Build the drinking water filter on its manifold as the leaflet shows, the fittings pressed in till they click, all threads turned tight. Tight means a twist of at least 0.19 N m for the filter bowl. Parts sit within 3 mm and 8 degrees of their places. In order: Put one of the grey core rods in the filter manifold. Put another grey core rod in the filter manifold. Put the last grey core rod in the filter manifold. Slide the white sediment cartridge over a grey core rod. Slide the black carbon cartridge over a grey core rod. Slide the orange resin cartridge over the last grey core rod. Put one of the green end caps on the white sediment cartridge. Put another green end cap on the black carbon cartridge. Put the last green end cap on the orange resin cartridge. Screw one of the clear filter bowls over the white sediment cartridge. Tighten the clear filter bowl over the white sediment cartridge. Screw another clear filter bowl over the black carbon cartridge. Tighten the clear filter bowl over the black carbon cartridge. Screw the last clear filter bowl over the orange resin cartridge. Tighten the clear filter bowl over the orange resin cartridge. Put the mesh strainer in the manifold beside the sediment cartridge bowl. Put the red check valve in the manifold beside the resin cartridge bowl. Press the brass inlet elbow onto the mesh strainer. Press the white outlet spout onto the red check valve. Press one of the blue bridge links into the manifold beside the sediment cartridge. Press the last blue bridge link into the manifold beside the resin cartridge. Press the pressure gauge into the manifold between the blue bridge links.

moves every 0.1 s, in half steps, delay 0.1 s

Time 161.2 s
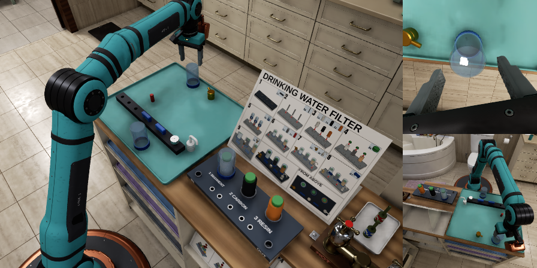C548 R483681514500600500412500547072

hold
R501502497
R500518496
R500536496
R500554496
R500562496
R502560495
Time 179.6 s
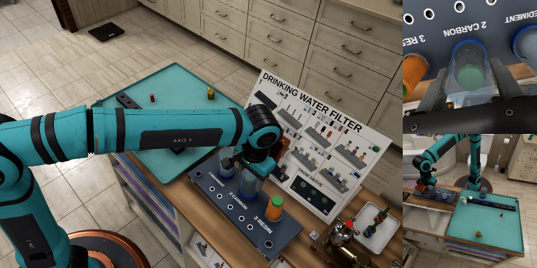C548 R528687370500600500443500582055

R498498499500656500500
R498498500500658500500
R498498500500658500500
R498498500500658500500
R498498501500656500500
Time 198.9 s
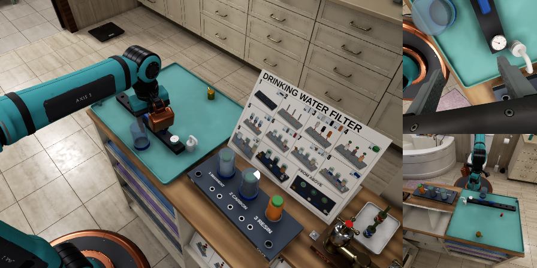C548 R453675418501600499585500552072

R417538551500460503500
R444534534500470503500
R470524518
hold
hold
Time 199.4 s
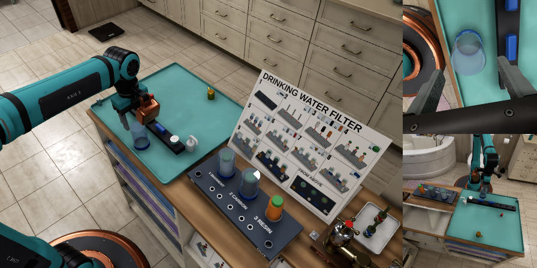C548 R438681427500600499569500572072

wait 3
R499498499
hold
R500498497
hold
hold
R500516497
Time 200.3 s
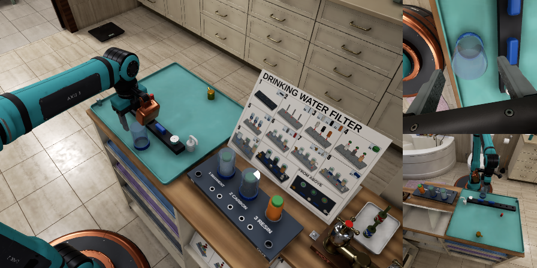C548 R437682428500600500568500573072

R500536497
R500554494
R500562494
R500560494
R499550496
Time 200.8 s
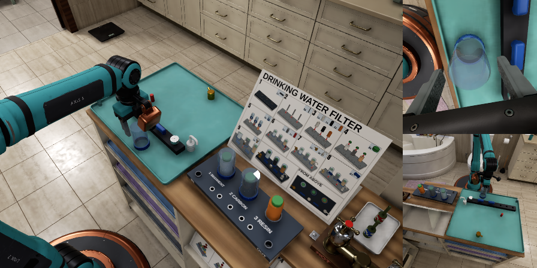C548 R437689427500600499568501573072

R500534497501500499500
hold
hold
hold
hold
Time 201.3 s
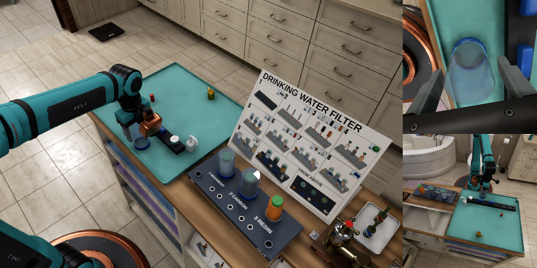C548 R437695427500600500568500573072

R499498499500500500460
R499498499500500500460
R499498499500500500460
R499498499500500500490
R499494499500498500490
R502470496500494500490
R505442490500486500500
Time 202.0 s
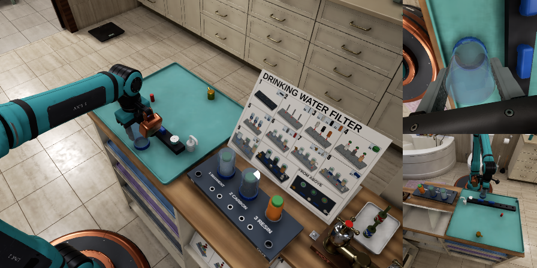C548 R437695427500600500568500573055

R519416474500474500500
R536402457500462500500
R557406434500454500500
R573418415500450500500
R585434400500448500500
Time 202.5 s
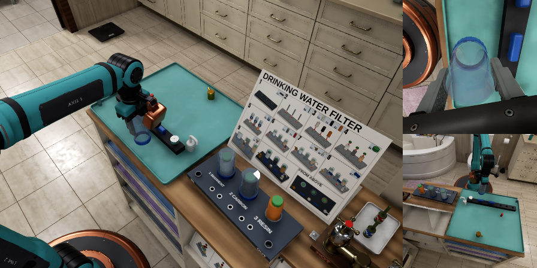C548 R442682422500600500555500583055

R591448393500446500500
R596458391499446498500
R599464389499446498500
R603466391499446498500
R607468391498446499500
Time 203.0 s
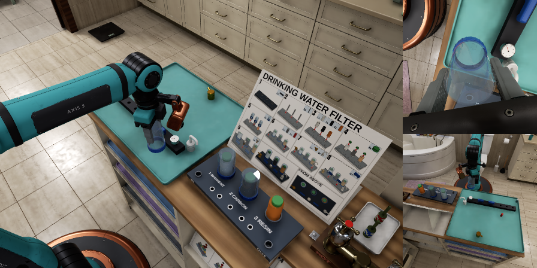C548 R458672404500600501524499597055

R609470395498446498500
R612470400498446498500
R617470404498444498500
R619468408498444498500
R622468410498444500500
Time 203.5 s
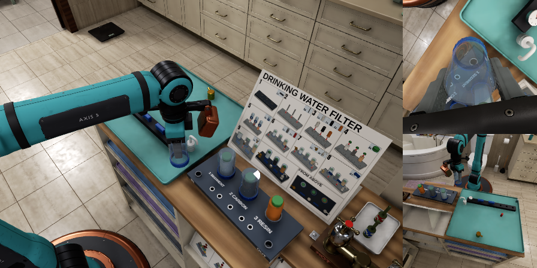C548 R479666385500600501489499599055

R625468415500446500500
R626470419500446500500
R629470423501446498500
R631470428499446497500
R634470433498446499500
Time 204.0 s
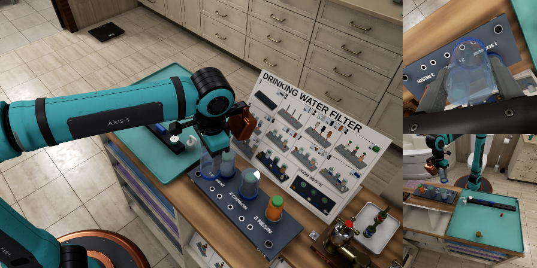C548 R502660369499600501456499590055

R635472436498446499500
R637476438498446499500
R635484439498446499500
R629494442499448499500
R610514451500452500500
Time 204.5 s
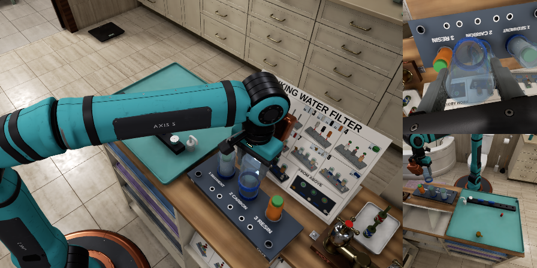C548 R527656358500600500427500569055

R586530460500460500500
R553544474500472500500
R527546487499482498500
R509536495
hold
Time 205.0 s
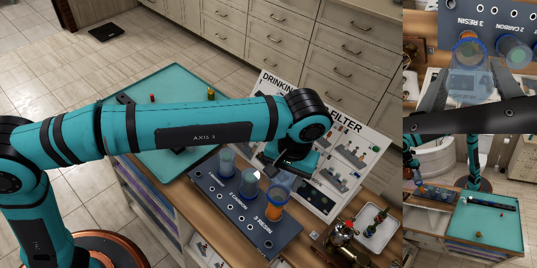C548 R543661351499600500413500549055

R499508498
hold
hold
hold
R497500499
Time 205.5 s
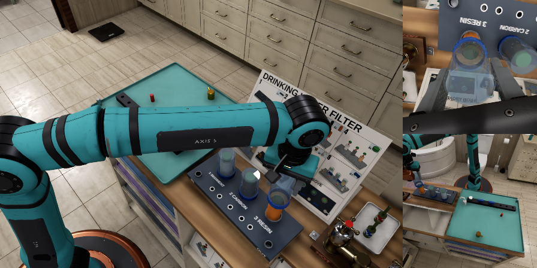C548 R544664350500600500412500547055

R498504501
R498522501
R498542501
R497564499
R496576500
R496578500
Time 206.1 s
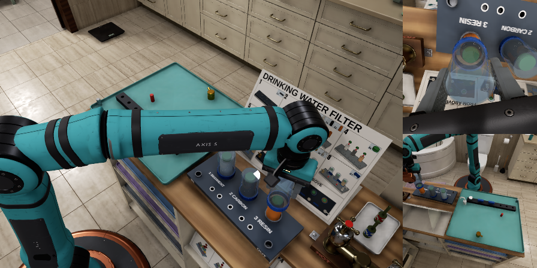C548 R544669350500600500412500547055

R496570500
R497554499
R497538499
hold
R497508499
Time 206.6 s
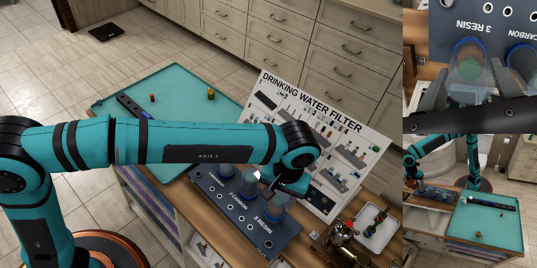C548 R544682350500600500412500547055

hold
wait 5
R496496500
hold
hold
R497498499
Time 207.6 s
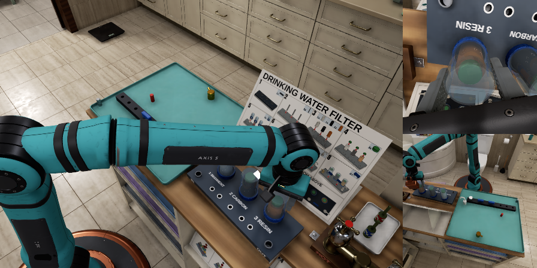C548 R544684351500600500412500547055

R497500499
R497504499
R497504499
R497506499
R497506499
hold
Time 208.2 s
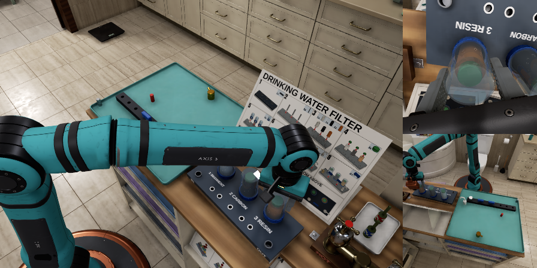C548 R544685350500600500412500547055

R498502501500500500500
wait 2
R498502501500542500500
R498502501500586500500
R498502501500624500500
R497502500500642500500
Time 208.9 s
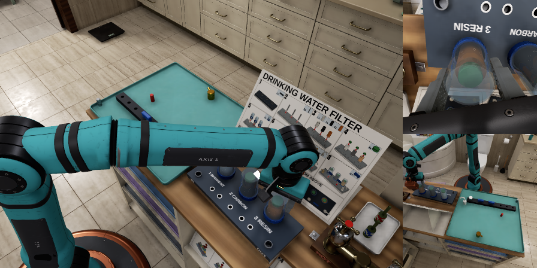C548 R544685350500600500419500559055

R497502500500648500500
R498502499500650500500
R498502499500652500500
R498502500500652500500
R498502500500652500500
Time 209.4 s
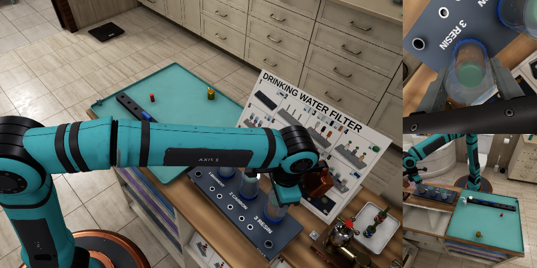C548 R544685350500600500499500600055

R498502500500652500500
R497502499500652500500
R497502499500652500500
R497502500500652500500
R497502500500652500500
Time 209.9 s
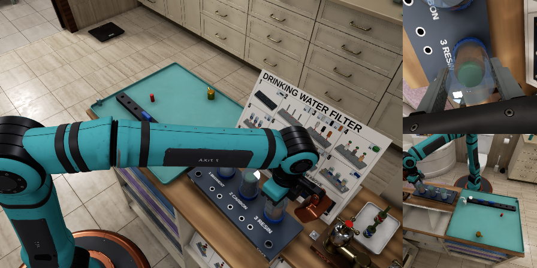C548 R544685350500600500582500557055

R496502498500652500500
R496502499500652500500
R496502500500652500500
R496502501500644500500
R496502500500608500500
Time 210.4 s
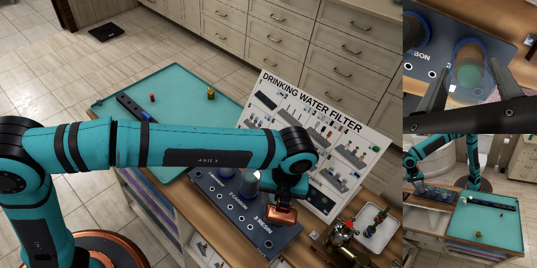C548 R543685350500600500594500465055

R497502499500566500500
hold
hold
hold
hold
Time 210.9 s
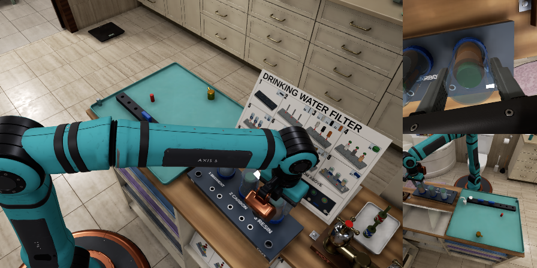C548 R543685350500600500567500426055

R497496500500500500500
hold
hold
hold
R497498500500500500511
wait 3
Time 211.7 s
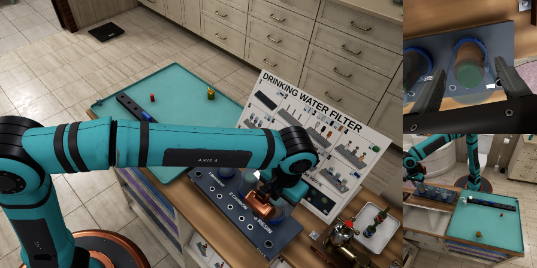C548 R543686350500600500567500426066

R499496499500496500500
R499498499500466500500
R497500497500424500500
R496502499500384500500
R497500500500362500500
R497498499499352498500
